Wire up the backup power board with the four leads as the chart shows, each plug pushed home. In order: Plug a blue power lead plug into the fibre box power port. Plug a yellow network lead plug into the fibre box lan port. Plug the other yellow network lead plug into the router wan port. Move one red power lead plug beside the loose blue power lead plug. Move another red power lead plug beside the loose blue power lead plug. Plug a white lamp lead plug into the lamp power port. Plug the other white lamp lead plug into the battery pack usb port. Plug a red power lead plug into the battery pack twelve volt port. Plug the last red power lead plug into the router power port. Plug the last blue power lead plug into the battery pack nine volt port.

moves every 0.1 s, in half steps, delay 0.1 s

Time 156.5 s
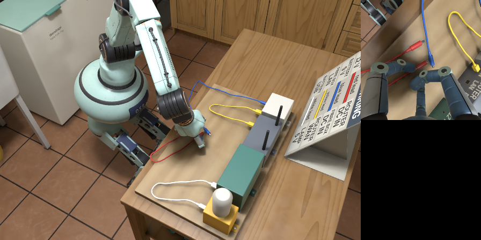C549 R505731431529591530594479472019t500479633i490494605m482511633e460634485

R500510500i496498495
R500510500i496498495
R500510500i496498495
R500510500i496498495
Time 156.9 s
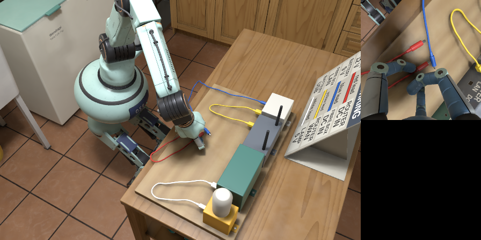C549 R505733431529591529594479471022t500479633i486492600m482511633e460634484

R500508500i497498496
R500506500
R500504500
hold
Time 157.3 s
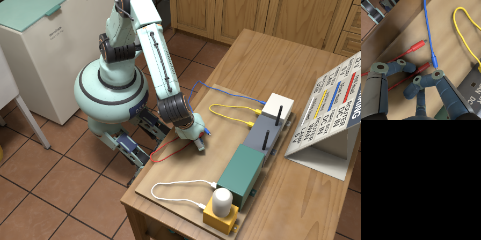C549 R505735431529591529594479472025t500479633i482490595m482511633e460635484

R500504500
hold
R500500500
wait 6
R500498500
hold
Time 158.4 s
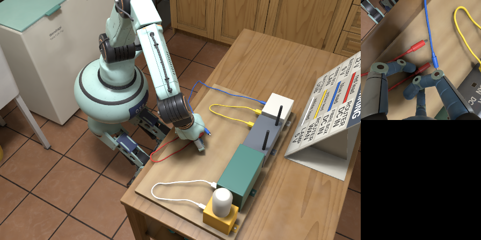C549 R505735431529591529594479471025t500480632i482490595m482511633e460635483

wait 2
Rt500505505m504497501
hold
Rt500506503m504497501
Rt500506502m504497501
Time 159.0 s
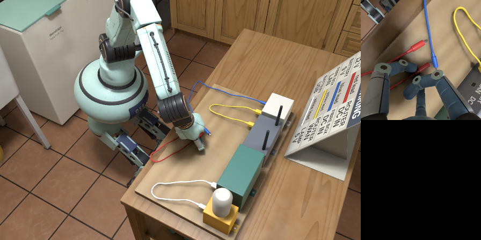C549 R504735431529591529594479471021t500483636i482490595m485509634e460635484

Rt500507502m505498501
Rt500508501m505497500
Rt500510498m506497499
Rt500512494m506496498
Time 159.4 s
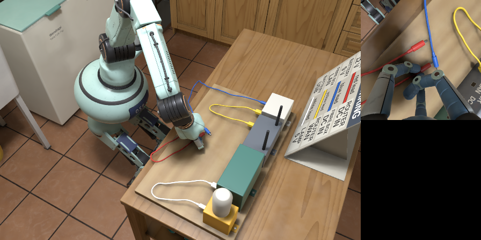C549 R504735431529591529594480471011t500492638i482490595m489507636e460635484

Rt500513492m506495497
Rt500513492
Rt500513492
Rt500513491
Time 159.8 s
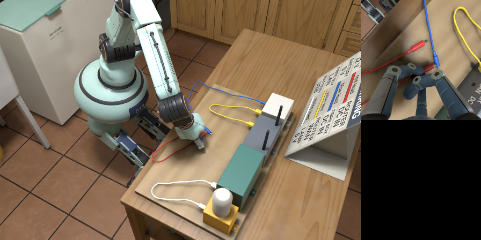C549 R504735431529591529594479471008t500498637i482490595m490510637e460635484

Rt500513491
Rt500513491
R502482499
R502458496
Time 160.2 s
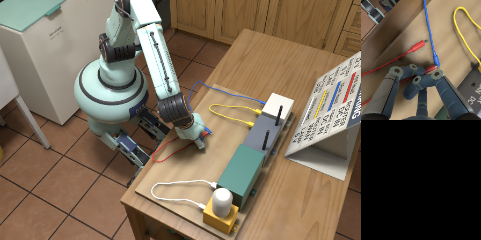C549 R504735431529591529594479471009t500501637i482490595m489512638e460635484

R504444489498516507500
R506442482497540515500
R513448474495554519500
R517460466492558516500
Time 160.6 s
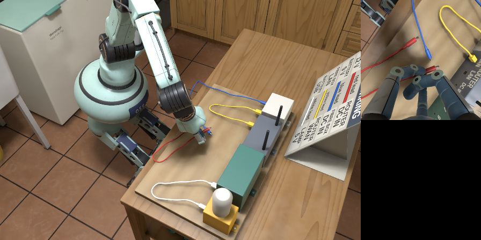C549 R505724428528593524589484458010t500502637i482490595m489513638e459632488

R522472457492562512500
R525486452492562509500
R530504451492562506500
R532518454491562502500
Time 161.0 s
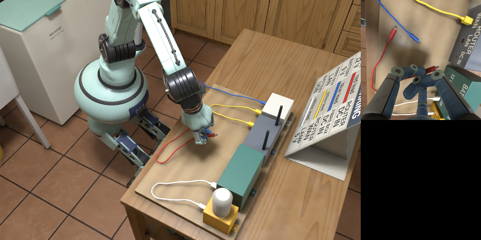C549 R510718419525597507564489424010t500502637i482490595m489513638e459631490

R530530461492562496500
R529538469491560492500
R527542476492544493500
R522538483495520497500
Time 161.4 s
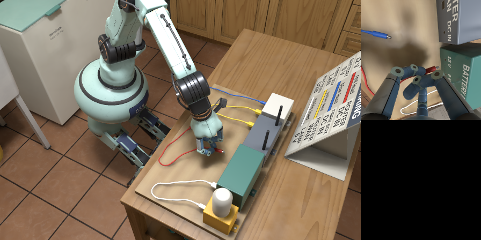C549 R516724410526596490524484404010t500502637i482490595m489513638e462633488

R513526490
R505510496500500500500
hold
hold
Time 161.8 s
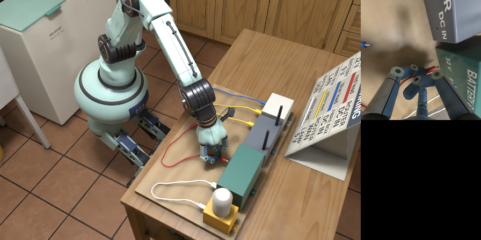C549 R520729407526596486515482403010t500502637i482490595m489513638e464635486

R506500501500500503500
R512500498501500507500
R513502500502500509500
R508502501
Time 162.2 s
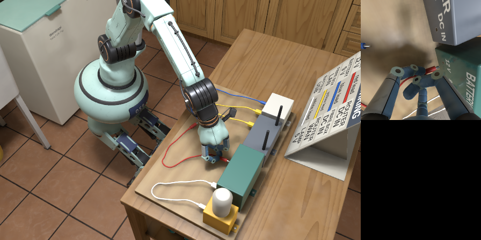C549 R521729407524596486515483403010t500502637i482490595m489513638e466636485

R504500499500500503500
hold
hold
hold
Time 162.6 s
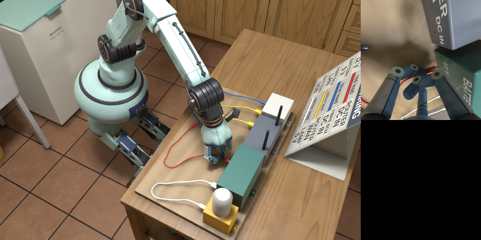C549 R522729407521597487516483403010t500502637i482490595m489513638e467637485

R503500500
R506496501501498502500
R508496501
R507498499500498500500
R503500498
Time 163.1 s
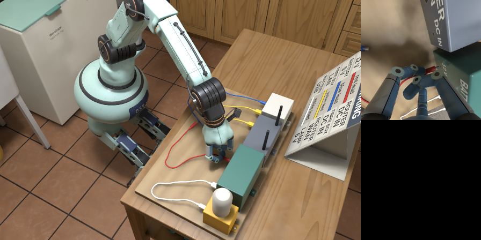C549 R523729407520597488517484403010t500502637i482490595m489513638e467637484

hold
R502500499
R502502499
hold
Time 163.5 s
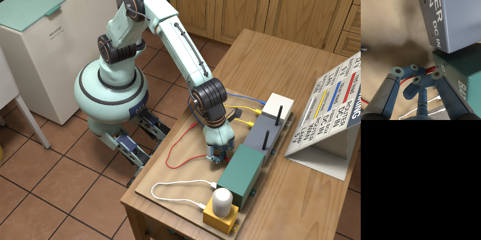C549 R523729407521597488517484403010t500502637i482490595m489513638e468638484

R500502497
R500502497
R500502497
R499502498
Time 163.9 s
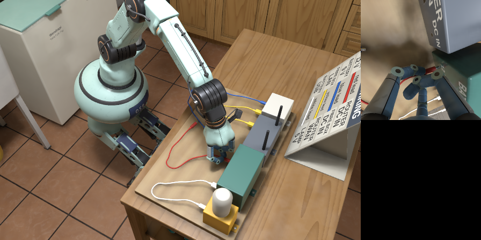C549 R524729406520597488517484403010t500502637i482490595m489513638e468638484

R499504498
R500504497
hold
R500502497
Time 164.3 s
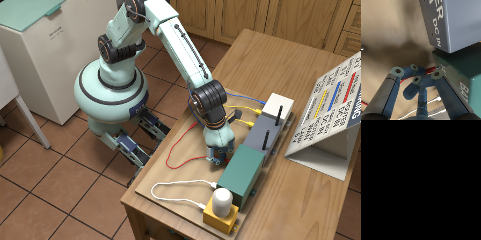C549 R523730406521597488517484403010t500502637i482490595m489512638e468638483

R500504497
R502502499
R501498502
R504496502
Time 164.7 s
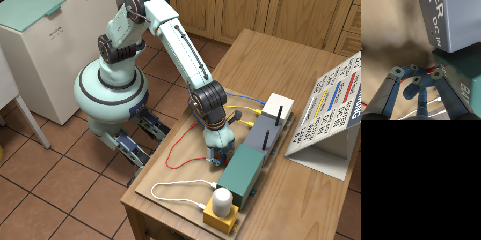C549 R523730406521597488517484403010t500502637i482490595m489512638e468639483

hold
hold
R502498499
hold
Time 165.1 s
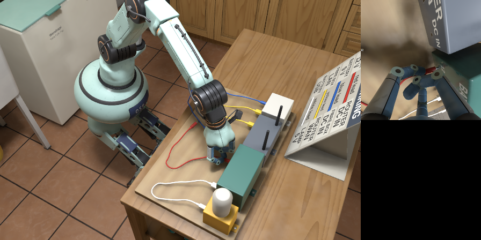C549 R524730406520597488517484403010t500502637i482490595m488512638e468639483

hold
hold
R502498499499500496500
R502494499495500491500
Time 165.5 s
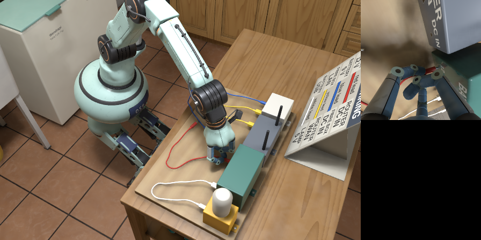C549 R524730406521597488517484403010t500502637i482490595m488512638e468638483

R502490499493500488500
R502492499492500486500
R503496498492502486500
R506496495494502489500
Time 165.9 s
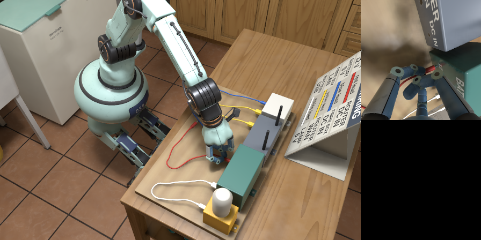C549 R524729406528595483516478404010t500502637i482490595m488512638e466636486

R508498494
R508500494499502498500
R508500494
R509498493t500510491
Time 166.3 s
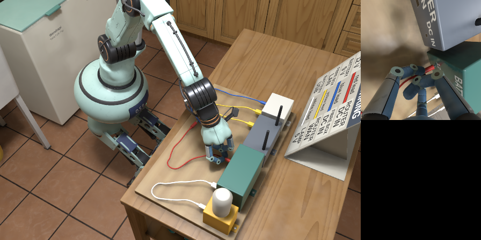C549 R525728406532593481513476404010t500501638i482490595m487511638e465635487

R511498491
R511500491t500511491
R511500491m508493495
hold
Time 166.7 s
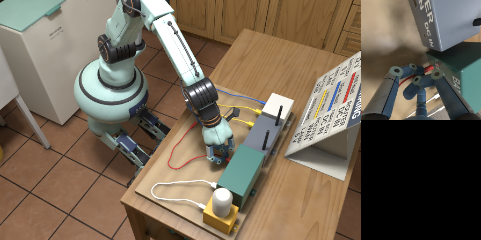C549 R525728405532593481513476404009t500499638i482490595m487509639e465636486

Rt500511492m508494495
hold
hold
Rt500497499m496502499
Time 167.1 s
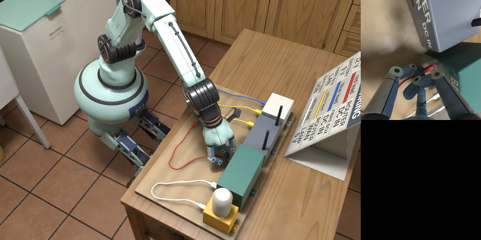C549 R526728405532593481513475404009t500500638i482490595m487510639e466636486

Rt500493501m495502499
Rt500493501m490504504
Rt500493501m493502504
Rt500493501m500499502
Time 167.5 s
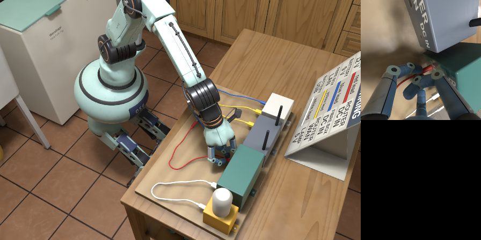C549 R526728404532593480513475404016t500494639i482490595m482512639e466636486

Rt500493500m504497501
Rt500493500
Rt500493500m503498501
Rt500493500m502499502
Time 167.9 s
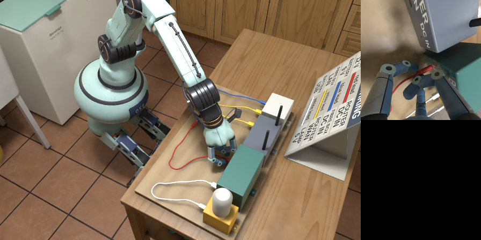C549 R526728404532593480513475404022t500485639i482490595m482511642e466636486

Rt500493500m501500502
Rm502499501
Rm502499501
R497498502t500510493i509505519m506496490
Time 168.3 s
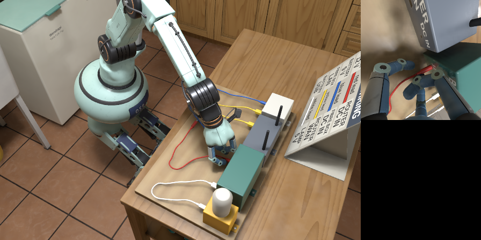C549 R526728404532593480513475404026t500477639i482490595m483510644e466636486

R478490515501498502500t500503493i530517533m498501487
R456478528501490504500i530517531m496502487
R445468536503466510500t500497499i523513519m495502493
R446464541507444515500i515509509m498501500
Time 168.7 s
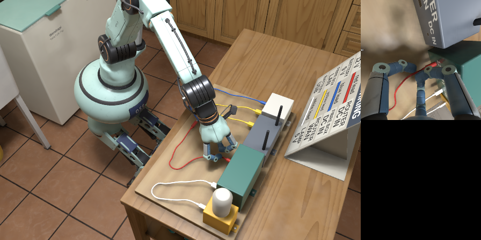C549 R520725408531593483520476405016t500480632i507504627m483510631e461632490

R449464545507432515500i508505504
R454466552509428511500
R460476560511428507500m501500501
R465488566512428503500
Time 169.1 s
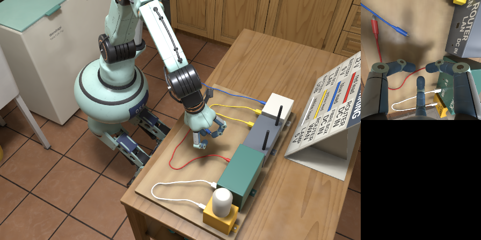C549 R510718418527596499560483422025t500480633i517510632m482510632e458629493

R467506567513428497500
R468520566512428493500
R473534562513430487500
R478546553514436486500
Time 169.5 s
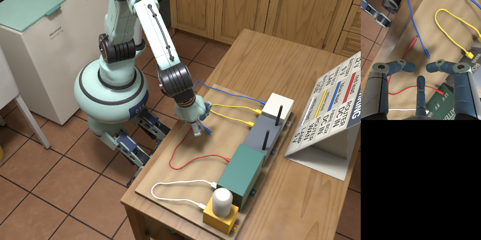C549 R503719433523595520592486463025t500480633i518510632m482510632e456628495

R485552535510460490500
R492546519
R496526508
hold
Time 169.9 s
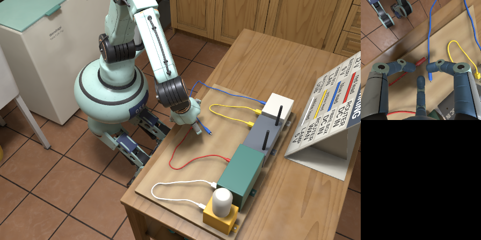C549 R500729442522592533597480491025t500480633i518510632m482510632e457629492

hold
hold
Ri496497501
Ri493496497
Ri492495495
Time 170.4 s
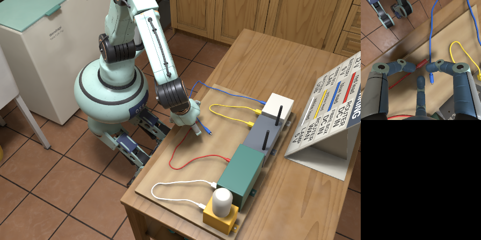C549 R499730442522592533598480490023t500480633i516509633m482510632e458629492

Ri492496494
Ri492496494
Ri493496494
Ri493496493
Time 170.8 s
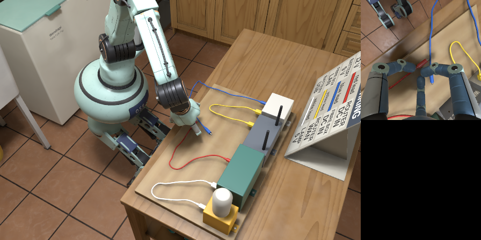C549 R499730442522592533598480490015t500480633i505503625m482510632e458629492

Ri494496493
Ri494496493
Ri494497492
Ri494497492
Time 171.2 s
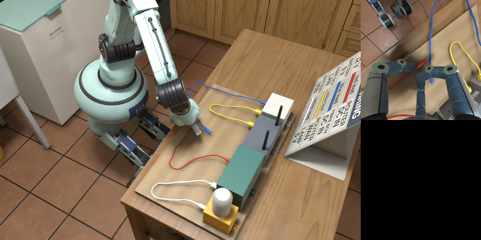C549 R499730442522592533598480490013t500480633i498498616m482510632e458629492

Ri495497492
R500502500500498500500i495497493
R501506502500494500500i496497494
R502508503498488501500i496498495
